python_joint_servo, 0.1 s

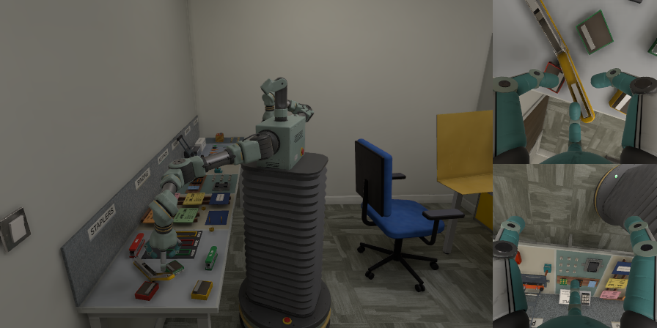R joints 108 93 -74 134 -129 152 73, 240 -421 313, 0 0 -100, 0 100 0, 142, tips 0 -82 147, 71 41 147, -71 41 147. L joints 80 45 99 74 64 121 88, 220 729 114, 23 -9 -97, -37 -93 0, 50, tips 0 33 134, 28 -16 135, -29 -16 135. Torso joints 388. Base. Camera -468 1457 799, 40 -85 -33, -91 -42 -3
right.servo_j([1.886, 1.621, -1.288, 2.341, -2.255, 2.661, 1.269])
right.gripper.move(0.142)
right.move_thumb(0.000, -0.082, 0.147)
right.move_index(0.071, 0.041, 0.147)
right.move_middle(-0.071, 0.041, 0.147)
left.servo_j([1.393, 0.780, 1.728, 1.296, 1.124, 2.104, 1.528])
left.gripper.move(0.050)
left.move_thumb(0.000, 0.033, 0.134)
left.move_index(0.028, -0.016, 0.135)
left.move_middle(-0.029, -0.016, 0.135)
torso.move(0.388)
base.move(0.000, 0.000, 0.000)

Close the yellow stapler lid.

right.servo_j([1.885, 1.619, -1.289, 2.340, -2.255, 2.660, 1.270])
left.servo_j([1.442, 0.922, 1.757, 1.235, 1.052, 2.138, 1.430])
left.gripper.move(0.056)
left.move_thumb(0.000, 0.036, 0.138)
left.move_index(0.032, -0.018, 0.138)
left.move_middle(-0.032, -0.018, 0.138)
